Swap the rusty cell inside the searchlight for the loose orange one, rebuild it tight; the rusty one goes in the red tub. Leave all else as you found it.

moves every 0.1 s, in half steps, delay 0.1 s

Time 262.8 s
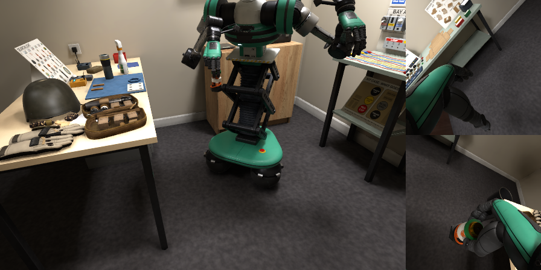C530 R513575520502599511487512402032t515521624i524570625m506568625r490543556l478542551e482574598 L633550486500600499496501600096t515512623i521394624m504394625r488393622l472396602e668562556

R500466503e519464512 L500466500e471486488
Re516484509 L498486499501500498500e471500488
R498498499 Le480510490
hold
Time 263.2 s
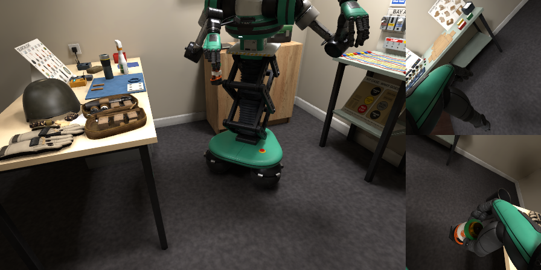C530 R514570521502599511487512402032t515521624i524569625m506568625r490543556l478542551e485570600 L633545486500600500496500600096t515512623i521394624m504394625r488393622l472396602e663561554

hold
hold
hold
hold
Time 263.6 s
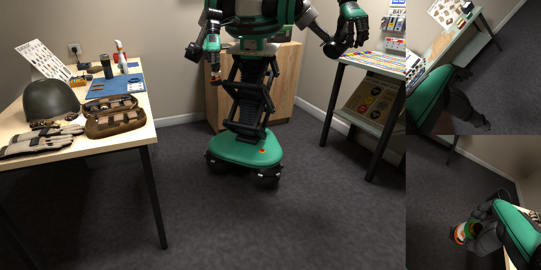C530 R513570520502599512487512402032t515521624i524569625m506568625r490543556l478542551e485570600 L633545486501600500496500600096t515512623i521394624m504394625r488393622l472396602e663562553

Rt500515497
B502497495
B507489482
B513478465
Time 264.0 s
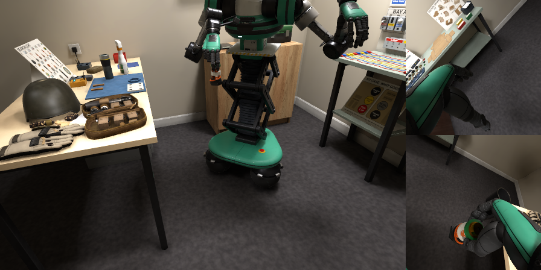C530 R511570521502599511485512402032t515521624i524569625m506568625r490543556l478542551e483570601 L630545484500600500498500600096t515512623i521394624m504394625r488393622l472396602e659562551

R492500501501500498500 B519468450
B523461438
B525455430
B526452425
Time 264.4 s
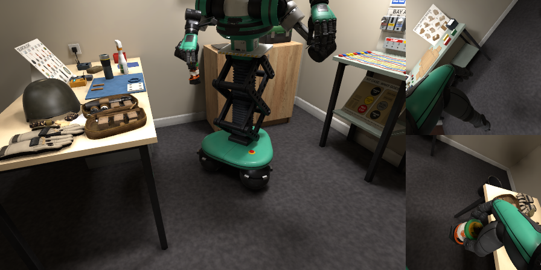C530 R477571533504599512469513406032t515521624i524569625m506568625r490543556l478542551e464570616 L588545477501600500514500599096t515512623i521394624m504394625r488393622l472396602e630562538

B526453425
B525456429
B522461439
B518469451
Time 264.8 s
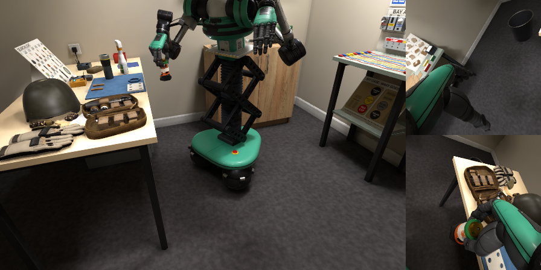C530 R441571554507599510451512413032t515521624i524569625m506568625r490543556l478542551e445570638 L540545478501600500533500594096t515512623i521394624m504394625r488393622l472396602e593561529

B513480467
B507490483
hold
hold
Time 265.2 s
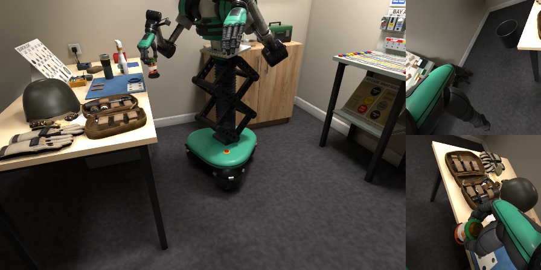C530 R431570562507599510446512417032t514521624i524569625m506568625r490543556l478542551e440570645 L525545480501600500539500592096t515512623i521394624m504394625r488393622l472396602e581561528

R503496500 B501499499
B501498497
B502497496
B502497495
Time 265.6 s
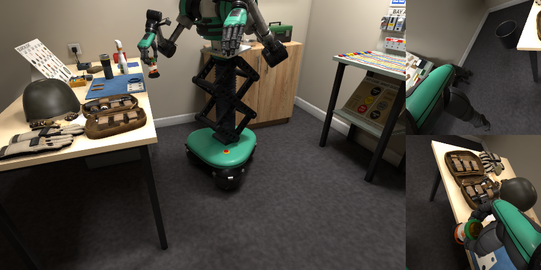C530 R430570563507599510446512417032t514521624i524569625m506568625r490543556l478542551e439570646 L523545480501600500539500592096t515512623i521394624m504394625r488393622l472396602e579562528

B502497494
B502496493
B503495492
B504494491
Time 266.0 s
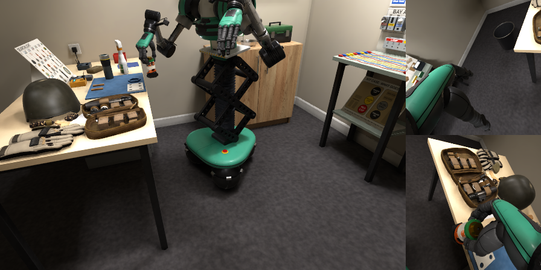C530 R428570565507599510444512418032t514521624i524569625m506568625r490543556l478542551e437570649 L519545481500600500541500591096t515512623i521394624m504394625r488393622l472396602e576561528

B504494490
B504494490
B504493489
B505493488
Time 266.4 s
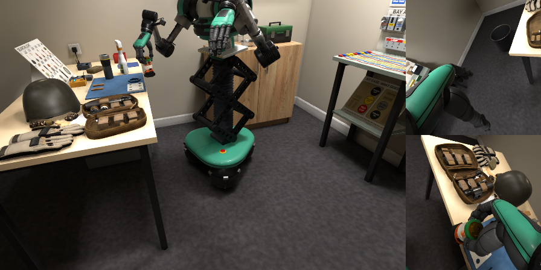C530 R423570569508599510442512420032t514521624i524569625m506568625r490543556l478542551e435570652 L512545482501600500544500590096t515512623i521394624m504394625r488393622l472396602e570561528

B505492487
B505492486
B505491486
B506491486
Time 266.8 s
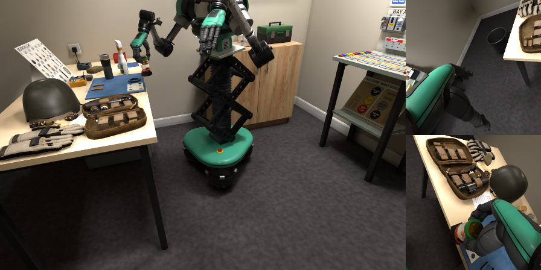C530 R417570575508599509439512422032t514521624i524569625m506568625r490543556l478542551e433570657 L503545484501600500547500588096t515512623i521394624m504394625r488393622l472396602e563561527

B506491485
B506491484
Rt502516497 B506490484
B506490485
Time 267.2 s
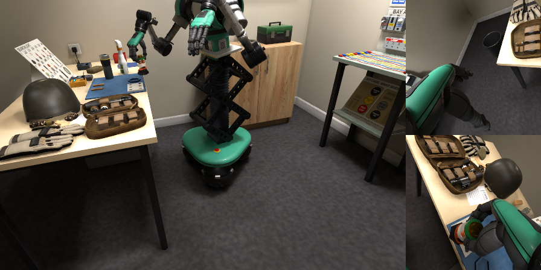C530 R411570581508599509435512425032t515521624i524569625m506568625r490543556l478542551e430570663 L492545487501600500551500586096t515512623i521394624m504394625r488393622l472396602e554561528

B506490484
B507490484
B507490484
B506490484
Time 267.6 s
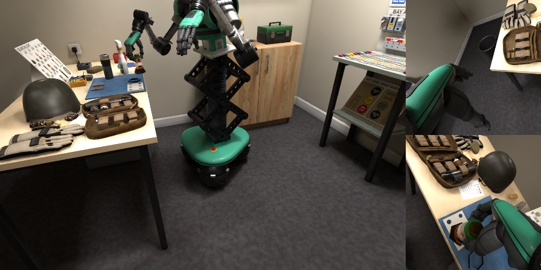C530 R405570588509599509432512428032t515521624i524569625m506568625r490543556l478542551e427570669 L482545491501600500554500584096t515512623i521394624m504394625r488393622l472396602e545561528

B506490483
B506490483
B506490484
B506490485
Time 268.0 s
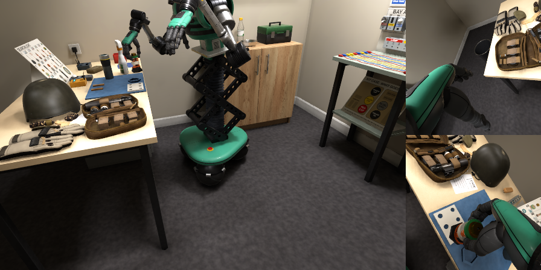C530 R399570596509599508429512431032t515521624i524569625m506568625r490543556l478542551e425570676 L471545495501600500558500581096t515512623i521394624m504394625r488393622l472396602e536561530

B507490485
B506491485
B506491485
B505492486
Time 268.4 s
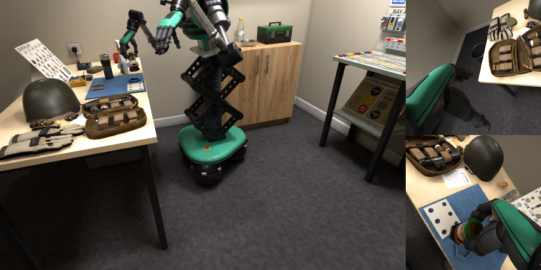C530 R393570603510599508426512434032t515521624i524569625m506568625r490543556l478542551e423570681 L461545499501600500562500579096t515512623i521394624m504394625r488393622l472396602e528561531

B505492486
B505492487
B505492487
B505493488
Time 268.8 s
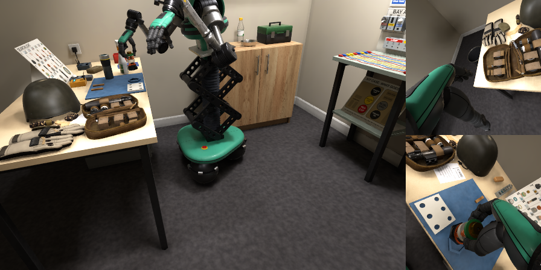C530 R389570609510599507424512437032t515521624i524569625m506568625r490543556l478542551e422570687 L453545503500600500564500576096t515512623i521394624m504394625r488393622l472396602e521561532

B504493489
B504493490
B504494491
B504495492
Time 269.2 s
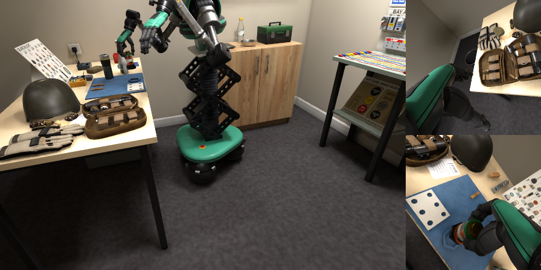C530 R386570615510599507422512439032t515521624i524569625m506568625r490543556l478542551e420570691 L447545507500600500567500574096t515512623i521394624m504394625r488393622l472396602e515561534

B503496493
B502496493
B502497494
B502497495
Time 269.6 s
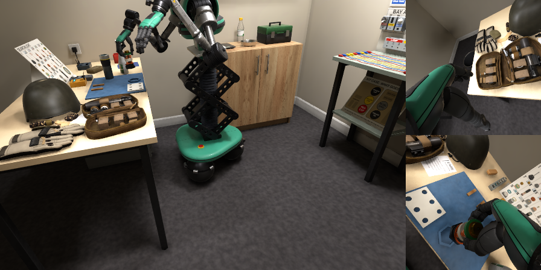C530 R383570618510599507421512441032t515521624i524569625m506568625r490543556l478542551e420570694 L443545509500600500568500573096t515512623i521394624m504394625r488393622l472396602e512561535

Ri499492499 B502498496
B501498497
hold
hold
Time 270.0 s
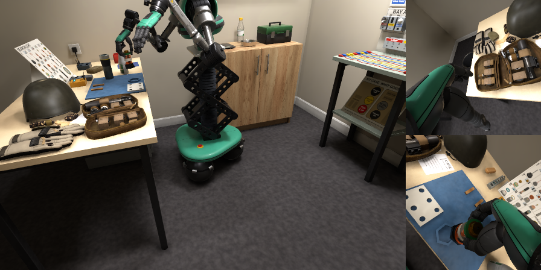C530 R382570620510599507420512441032t515522624i524570626m506568625r490543556l478542551e420570695 L441545510501600500569500573096t515512623i521394624m504394625r488393622l472396602e510561535

hold
hold
hold
hold
Rt501515497i498491498
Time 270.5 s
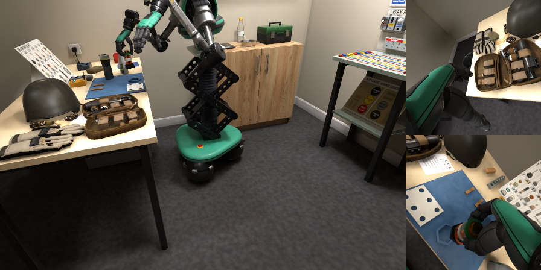C530 R383570620510599507420512441032t515522624i524570626m506568625r490543556l478542551e420570695 L441545510500600500569500573096t515512623i521394624m504394625r488393622l472396602e510561535

Re485486517
Re463464539
Re448444556
R499496502e447434557
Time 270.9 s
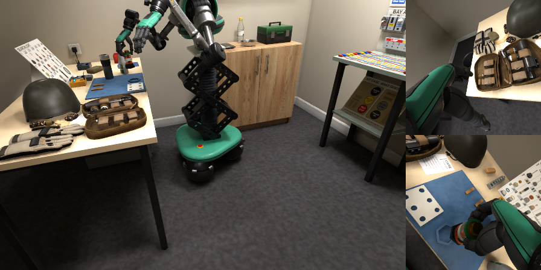C530 R383571619510599507420512441032t515522624i524570626m506568625r490543556l478542551e414564701 L441545510500600500569500573096t515512623i521394624m504394625r488393622l472396602e510562535

Re451426553
Re455420548
Re459416544
R500496500e464414538
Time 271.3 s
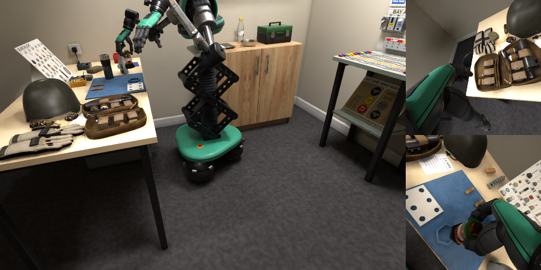C530 R383570620510599507420512441032t515522624i524570626m506568625r490543556l478542551e405548711 L441545510500600500569500573096t515512623i521394624m504394625r488393622l472396602e510561535

Re469414532
Re475412526
Re480410520
Re484406512
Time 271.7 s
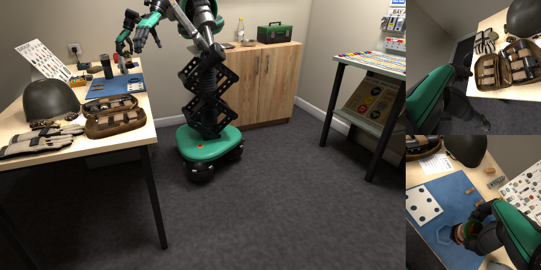C530 R383571619510599507420512441032t515522624i524570626m506568625r490543556l478542551e399531716 L441545510500600500569500573096t515512623i521394624m504394625r488393622l472396602e510561535

R503494500e489408509
Re493410505
Re498410499
Re502412494
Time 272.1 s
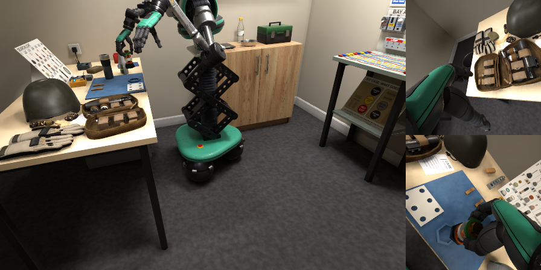C530 R383571620510599507420512441032t515522624i524570626m506568625r490543556l478542551e398513717 L441545510501600500569500573096t515512623i521394624m504394625r488393622l472396602e510562535

Re505428491
hold
R500496500
hold
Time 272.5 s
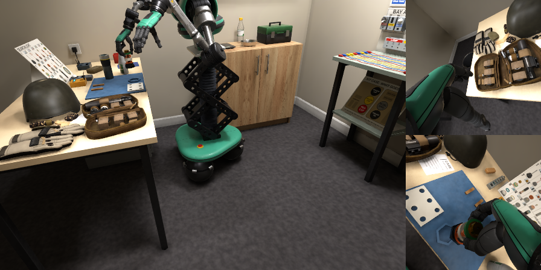C530 R383570620510599507420512441032t515522624i524570626m506568625r490543556l478542551e399504716 L441545510500600500569500573096t515512623i521394624m504394625r488393622l472396602e510561535

hold
hold
R504512498497488500500
R510528495496474502500
R514538496496468502500
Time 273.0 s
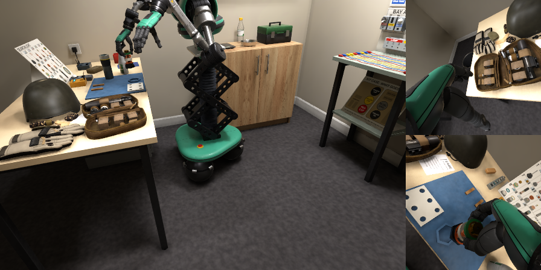C530 R383572619510599507423512437032t515522624i524570626m506568625r490543556l478542551e398506717 L441545510500600500569500573096t515512623i521394624m504394625r488393622l472396602e510561535

R514536496496468502500e501516508
R514536496496468502500
R512534495496468502500
R508532497497480500500
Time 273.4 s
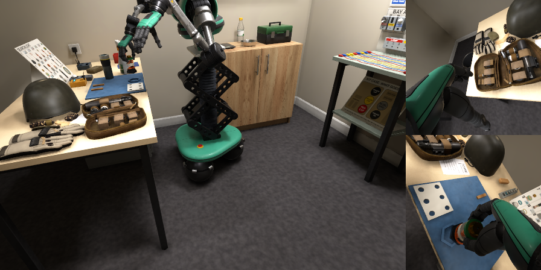C530 R386580618507600506439509421032t515522624i524570626m506568625r490543556l478542551e399510718 L441545510500600500569500573096t515512623i521394624m504394625r488393622l472396602e510562535

R503528500
R500524500
R500518500500500500500
R500510500
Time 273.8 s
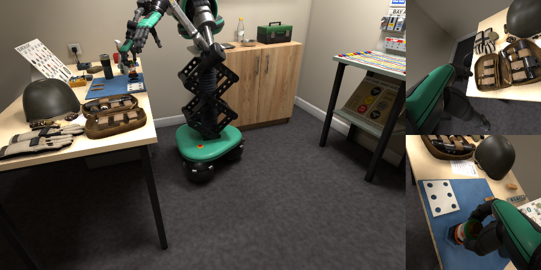C530 R386586618507600506444509417032t515522624i524570626m506568625r490543556l478542551e398513718 L441545510500600500569500573096t515512623i521394624m504394625r488393622l472396602e510562535

hold
hold
hold
R503498500502500501500
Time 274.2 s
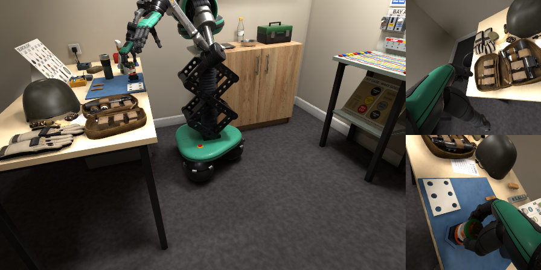C530 R386587618507600506445509417032t515522624i524570626m506568625r490543556l478542551e398513718 L441545510500600500569500573096t515512623i521394624m504394625r488393622l472396602e510562535

R503500500
R503502500502498501500
R503504500
R502506501
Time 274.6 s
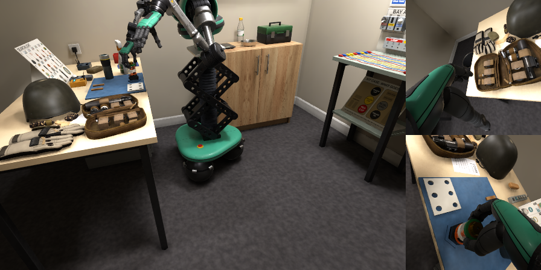C530 R387588618506600507445509417032t515522624i524570626m506568625r490543556l478542551e398513717 L441545510500600500569500573096t515512623i521394624m504394625r488393622l472396602e510562535

R500506500
R500504500
R501504498
hold
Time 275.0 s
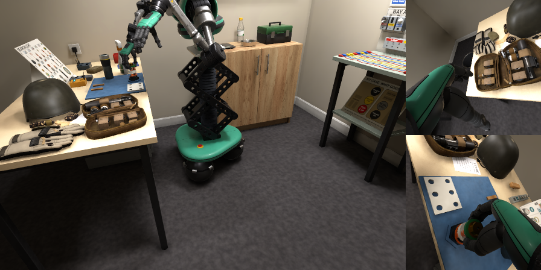C530 R387590618506600507445509417032t515522624i524570626m506568625r490543556l478542551e398514717 L441545510500600500569500573096t515512623i521394624m504394625r488393622l472396602e510562535

hold
hold
R499498502500502500500
hold
R499498502500502500500
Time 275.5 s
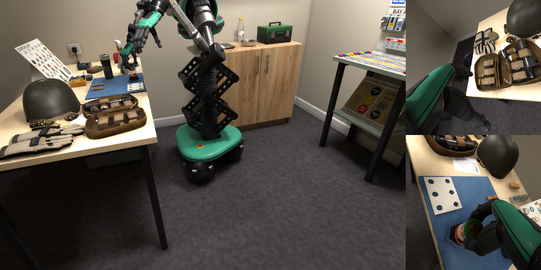C530 R387590618506600507445509417032t515522624i524569626m506568624r490543556l478542551e398514717 L441545510500600500569500573096t515512623i521394624m504394625r488393622l472396602e510562535

R498500499500502500500
hold
R500500500500498500500
R500500500
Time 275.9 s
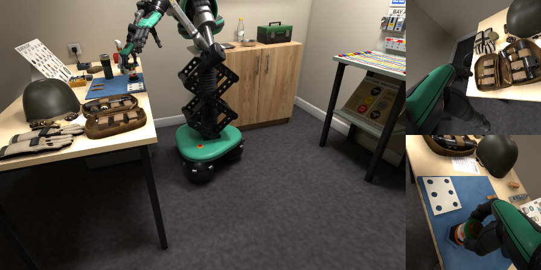C530 R387590618506600507444509417032t515522624i524569626m506568624r490543556l478542551e398514717 L441545510500600500569500573096t515512623i521394624m504394625r488393622l472396602e510562535

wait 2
R500498500
R500496500
R500494500
hold
R501494498
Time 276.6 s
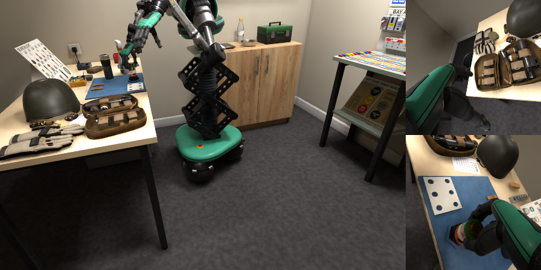C530 R386589618506600507445509417032t515522624i524569626m506568624r490543556l478542551e398514717 L441545510500600500569500573096t515512623i521394624m504394625r488393622l472396602e510562535

hold
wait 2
R502498501
R502500501i498490497m501493498
R502502501e500496497
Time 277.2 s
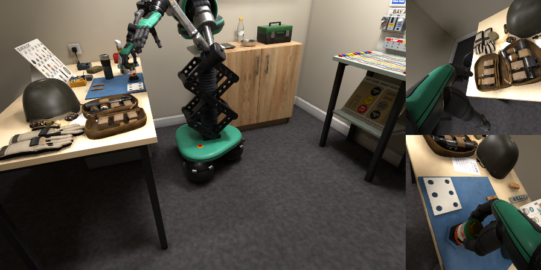C530 R387589618506600507445509417032t515522624i524569626m506568624r490543556l478542551e398514717 L441545510500600500569500573096t515512623i521394624m504394625r488393622l472396602e510562535

R500504500e500496497
R500504500
Ri498492498m500494498
R500504500
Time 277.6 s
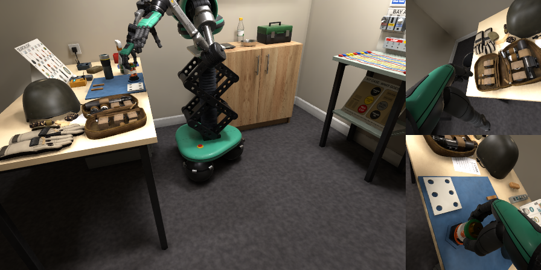C530 R387590618506600507445509417032t515521624i524568625m506567624r490543556l478542551e398514717 L441545510500600500569500573096t515512623i521394624m504394625r488393622l472396602e510561535

R500504500
hold
hold
R499502502500500497500
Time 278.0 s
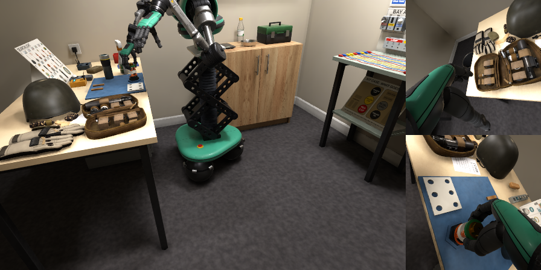C530 R387590618506600506445509417031t515521624i523568625m506567624r490543556l478542551e398514717 L441545510500600500569500573096t515512623i521394624m504394625r488393622l472396602e510561535

R497500503498500496500
R496500505498500496500
R497498503498500496500
R497498503498500496500
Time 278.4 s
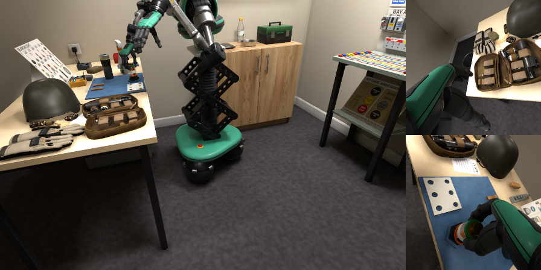C530 R386590618508600505445509417032t515521624i523569625m506567625r490543556l478542551e398514718 L441545510500600500569500573096t515512623i521394624m504394625r488393622l472396602e510561535

R497498503498500496500
R497496503497500497500
R497496503
hold
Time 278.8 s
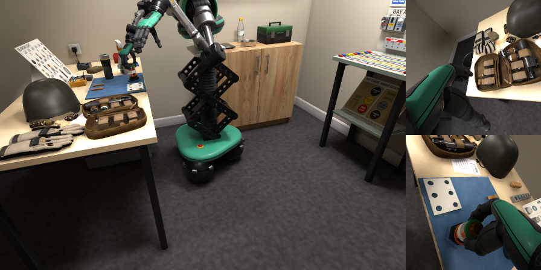C530 R386590619510599503445508417032t515521624i524569625m506568625r490543556l478542551e399515719 L441545510500600500569500573096t515512623i521394624m504394625r488393622l472396602e510561535

R499496502
R499498502
hold
R500500500502500501500
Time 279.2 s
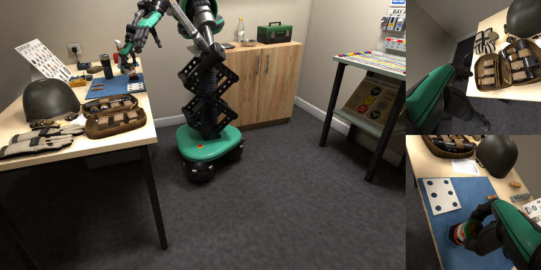C530 R385590619510599503445508417032t515521624i524569625m506568625r490543556l478542551e399515719 L441545510500600500569500573096t515512623i521394624m504394625r488393622l472396602e510561535

R501502498503500503500
R504502498505500504500
R505502497505500504500
hold
